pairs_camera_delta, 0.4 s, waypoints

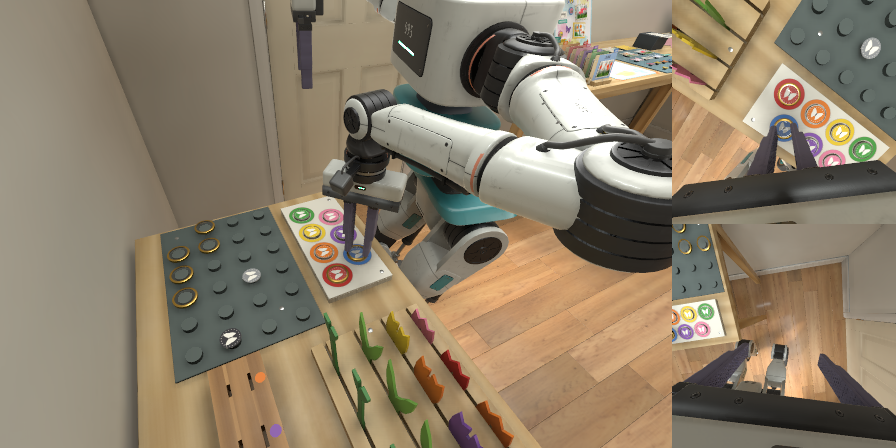R -76 -367 793, -2 75 66, -14 -66 74, 128. L 42 42 625, -2 75 66, -94 -24 24, 24. Base. Camera 1285, 2 -75 -67

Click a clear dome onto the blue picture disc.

R: position x=+0 y=+0 z=+0 | L: position x=-1 y=+11 z=+10 | base forward=+0 left=+0 turn_left=+0.0
